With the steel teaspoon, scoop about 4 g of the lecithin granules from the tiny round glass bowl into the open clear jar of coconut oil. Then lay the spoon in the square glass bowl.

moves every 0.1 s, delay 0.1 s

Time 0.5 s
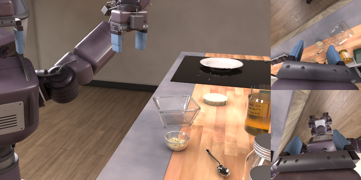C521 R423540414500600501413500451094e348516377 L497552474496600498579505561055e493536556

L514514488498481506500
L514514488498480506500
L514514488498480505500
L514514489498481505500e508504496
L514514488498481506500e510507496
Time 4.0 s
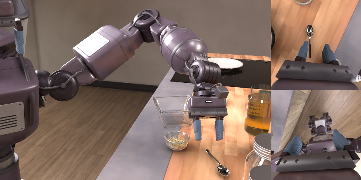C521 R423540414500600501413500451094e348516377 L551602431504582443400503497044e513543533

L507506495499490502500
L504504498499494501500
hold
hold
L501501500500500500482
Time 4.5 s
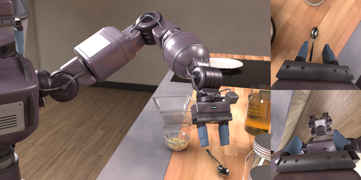C521 R423540414500600501413500451094e348516377 L553604430508582443401500487044e514544532

L502507501
L504514502
L505521503500499500500
L505522503
L503520502500499500500
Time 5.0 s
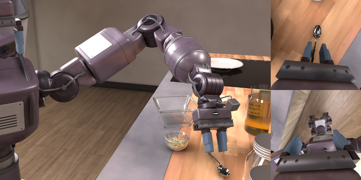C521 R423540414500600501413500451094e348516377 L555612431508582443401500486026e516547532

L501515501
L500511500
L500509500
L500509500501500501500
hold
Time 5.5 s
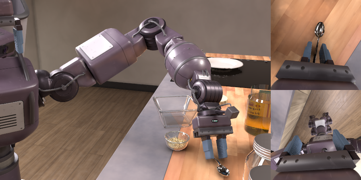C521 R423540414500600501413500451094e348516377 L556615431510581443401501485026e517549531

hold
hold
L499505500
L499501500500500502495
L499500500
hold
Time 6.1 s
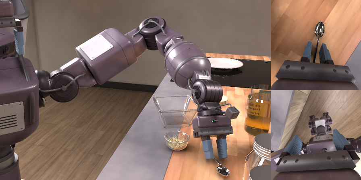C521 R423540414500600501413500451094e348516377 L556615431509582443401501485026e517548531

hold
L499500500500500500495
hold
L500500500500500500495
L500500500
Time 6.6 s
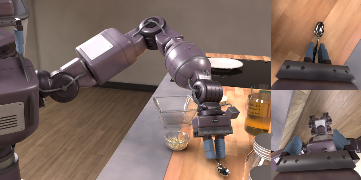C521 R423540414500600501413500451094e348516377 L555615431509582443401500485012e517548531

L500500500500500500496
hold
L500500500500500500497
hold
hold
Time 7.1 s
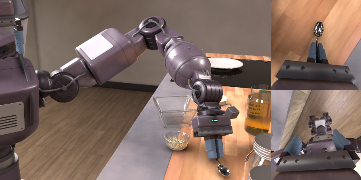C521 R423540414500600501413500451094e348516377 L555615431509582443401500485006e517548531

L500501500500500500504
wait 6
L500493500
L499484500501499500500
L491473503502497501500
L480469506504494502500e477461498
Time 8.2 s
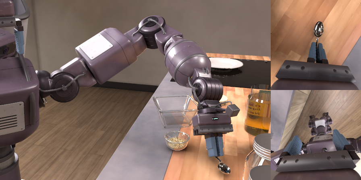C521 R423540414500600501413500451094e348516377 L555611431509582444401500484006e514544532

L468471510506490502500e467449496
L459477513508487503500e461448494
L453484514509485504500e462458497
L452489513510485504500e469470501
L452495513510485504500e477481504
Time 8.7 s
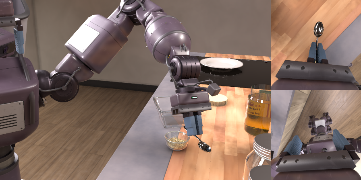C521 R423540414500600501413500451094e348516377 L536599437515589456407499464006e497522530

L453498513509485504500e484488505
L460503511507487504500e491494503
L471505507506490503500e496498501
L483505504504494502500e502502501
L491502501502497501500e504504502
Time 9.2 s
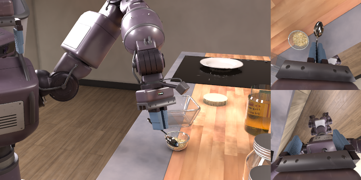C521 R423540414500600501413500451094e348516377 L516599442519594472417500444006e492518532

Le503503502
hold
L500501500
hold
L500498501
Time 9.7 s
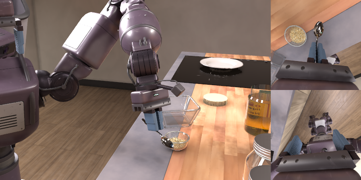C521 R423540414500600501413500451094e348516377 L515599442518595473418500443006e492519532

L501493504503499502500e507508506
L503487507506498505500e513515511
L504482511510497509500e516519511
L505479515512496512500e515518507
L505480516514495513500e517519504
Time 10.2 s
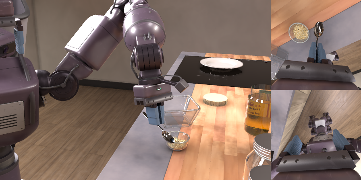C521 R423540414500600501413500451094e348516377 L516594446511598483420499440006e498525536

L506483516514495513500e518518500
L507487516514496513500e515513495
L508491516514496513500e510507492
L507496515514496512500e509506490
L508502514514495512500
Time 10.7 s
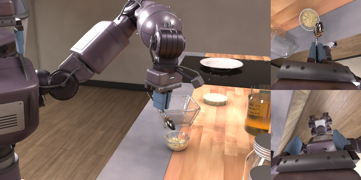C521 R423540414500600501413500451094e348516377 L519586454488599507426496433006e504531534

L508511511512496511500
L507519507510497509500
L504524503507499506500
L503524499504500503500
L503519497501500501500
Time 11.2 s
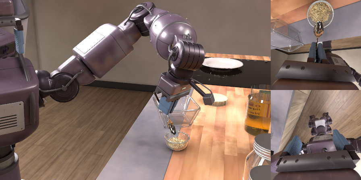C521 R423540414500600501413500451094e348516377 L522594458473593524430497429006e511538529

L503515497
L501513498495500496500
L500513499491500492500
L499510500489500489500
L498508500488500488500
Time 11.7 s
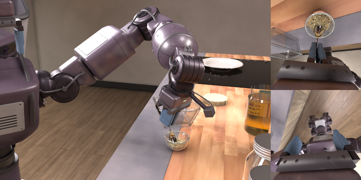C521 R423540414500600501413500451094e348516377 L523602457479596516430497429006e510537531

L499508500488500488500
L500508500488500489500
L501507499488500489500
L500506499489500490500
L500504499489499490500
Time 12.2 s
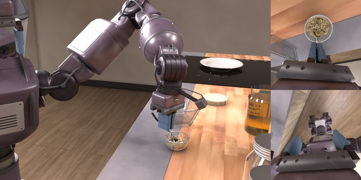C521 R423540414500600501413500451094e348516377 L523605457499600495429496430006e500528537

L500503499490499490500e488495513
L500502500490500490500e491501516
L500501500489501490500e492503517
L500501500489500489500e490502517
L498500500490500490500e491502515
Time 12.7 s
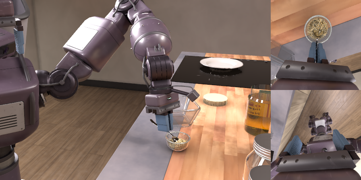C521 R423540414500600501413500451094e348516377 L524607457516596477428495431006e495527545

L497498501492500492500e491501513
L498495502494500494500e490500512
L497492504495500495500e489500512
L496490504495500495500e487500514
L496487504494500494500e487503517
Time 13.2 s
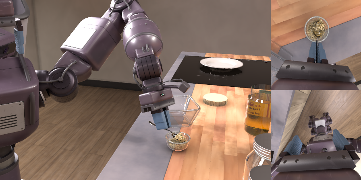C521 R423540414500600501413500451094e348516377 L522605458528589465428496431006e489528551

L496486504493500494500e488505518
L497491502496500496500e493505512
hold
L500501499500500500500
hold
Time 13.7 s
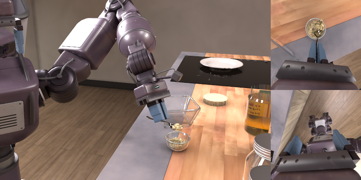C521 R423540414500600501413500451094e348516377 L521600459534585459427496431006e486529556

L500499501
hold
hold
L501501499
hold
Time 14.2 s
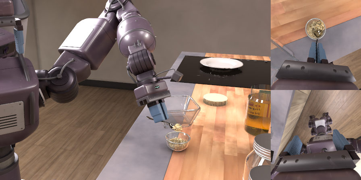C521 R423540414500600501413500451094e348516377 L521601459534584459427496431006e486529556

hold
L500500500
hold
hold
L503492501500499499500e501506505
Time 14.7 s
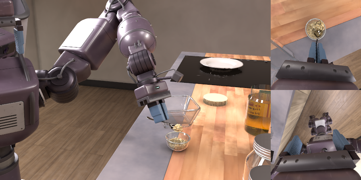C521 R423540414500600501413500451094e348516377 L521601459534584459427496431006e487530556

L507482502500498499500e502513511
L518472505500497499500e504520515
L530467508499495499500e506522515
L540465511499493499500e507519511
L545466514499491498500e505511504
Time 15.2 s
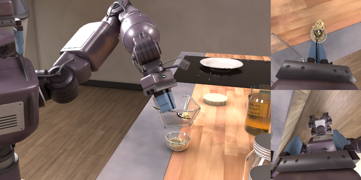C521 R423540414500600501413500451094e348516377 L532587463538583460433496426006e489538563

L549470515499490498500e505504499
L552474515499489498500e506501495
L555479516499489498500e509500492
L556483517499489497500e512501490
L557488517499489497500e514502489
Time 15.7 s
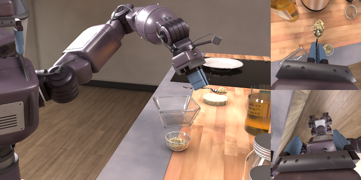C521 R423540414500600501413500451094e348516377 L556575470546582466445496416006e493540560

L556494516499489498500e517504487
L554500515499490499500e518506486
L550504513498490501500
L536504510495493506500
L521501506492496511500
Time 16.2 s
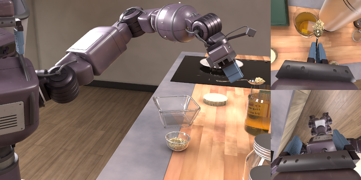C521 R423540414500600501413500451094e348516377 L583573477551581472461493408006e502543553

L509497504490498515500
L504496501490499516500
L502497500490500517500
L502497500490501517500
L503496502489501517500
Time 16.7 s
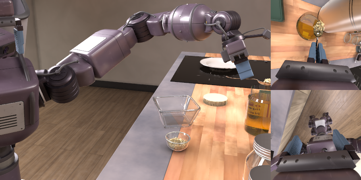C521 R423540414500600501413500451094e348516377 L587572479526586457470465411006e507547550

L503495502489500517500
L503496502489500517500
L503496501489500517500
L504496502489500517500
L504496503489500517500
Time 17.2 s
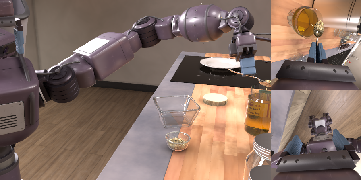C521 R423540414500600501413500451094e348516377 L588570480502581442482443420006e513551544

L504497502489500517500
L504497502489500517500
L505498502489500517500
L505498503489500517500
L505498503489500517500
